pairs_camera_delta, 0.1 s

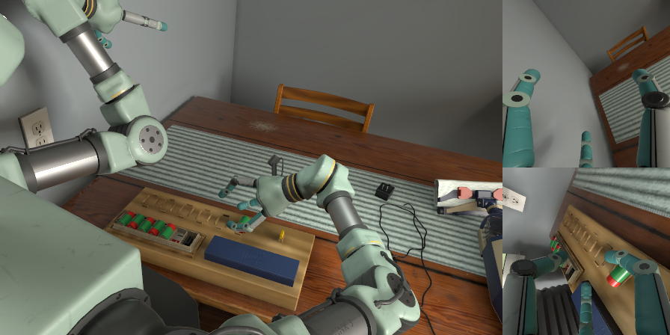R -42 94 884, -82 31 49, 49 81 31, 63, tips 0 -40 147, 34 20 147, -34 20 147. L -269 -331 831, 24 -22 94, 93 33 -16, 142, tips 0 82 147, 71 -41 147, -71 -41 147. Camera 675, 9 -83 -55

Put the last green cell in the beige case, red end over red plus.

R: position x=+20 y=+5 z=+10 rotation rx=+0.1 ry=+0.3 rz=-0.4 thumb thumb_x=+0 thumb_y=+0 thumb_z=+0 index index_x=-1 index_y=+0 index_z=+0 middle middle_x=+0 middle_y=+0 middle_z=+0 | L: position x=+0 y=+0 z=+0 rotation rx=+0.0 ry=+0.0 rz=+0.0
